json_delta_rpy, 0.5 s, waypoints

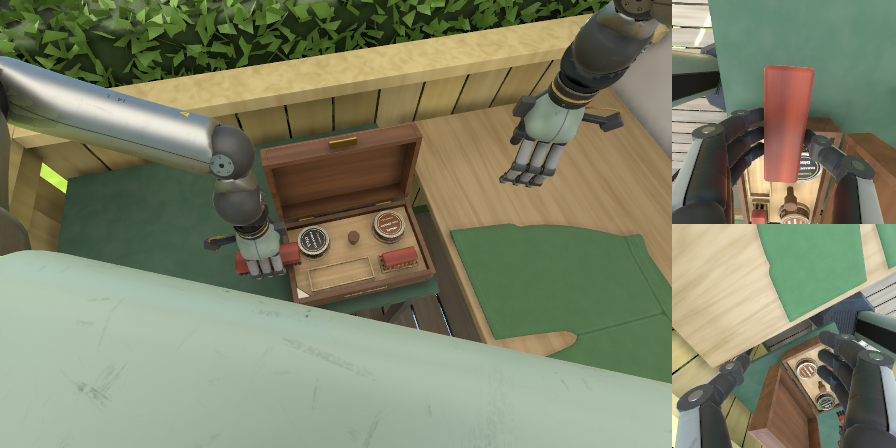R 556 -243 300, -1 0 -100, -100 -1 1, 78, tips 0 -49 145, 23 47 147, 0 47 147, -23 47 147. L 326 206 129, -1 -2 -100, 92 39 -2, 38, tips 0 29 145, 23 -28 146, 0 -28 146, -23 -27 146. Base. Head 12 64. Camera 114 13 796, 43 9 -90, 21 -98 0

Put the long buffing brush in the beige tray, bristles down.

{"right": {"position": {"x": 0.0, "y": -0.3, "z": 0.3}, "thumb": {"thumb_x": 0.0, "thumb_y": -0.1, "thumb_z": 0.4}, "index": {"index_x": 0.0, "index_y": 0.4, "index_z": 0.1}, "middle": {"middle_x": 0.0, "middle_y": 0.4, "middle_z": -0.1}, "ring": {"ring_x": 0.0, "ring_y": 0.2, "ring_z": 0.0}}, "left": {"position": {"x": 4.5, "y": -123.1, "z": -3.0}, "rotation": {"roll": 0.0, "pitch": -1.9, "yaw": 1.5}, "grip": 0.19, "thumb": {"thumb_x": 0.0, "thumb_y": -21.1, "thumb_z": -6.7}, "index": {"index_x": 0.0, "index_y": 12.1, "index_z": -3.1}, "middle": {"middle_x": 0.0, "middle_y": 12.0, "middle_z": -3.1}, "ring": {"ring_x": 0.0, "ring_y": 12.0, "ring_z": -3.1}}, "head": {"pan": 0.1, "tilt": 0.0}}
